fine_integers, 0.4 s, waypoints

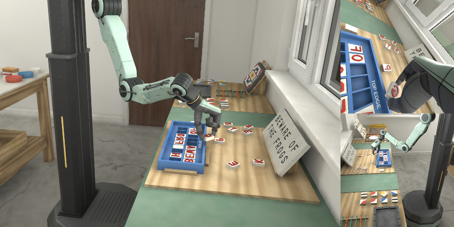R 591 -270 91, 13 -8 -99, 75 66 5, 23, tips 20 27 148, 20 85 150, 8 53 77, -13 50 68. Base. Camera 599 -1521 614, -13 93 -33, 99 15 3
59124,-27047,9057,12355,27188,-245,2312,1968,2680,14849,1984,8511,14975,817,5293,7667,-1346,5042,6800,0,0,0

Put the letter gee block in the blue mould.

53861,-20741,8898,17046,24822,-118,820,2049,3653,14685,2102,7580,14814,820,5444,7581,-1345,5200,6789,1,0,-12
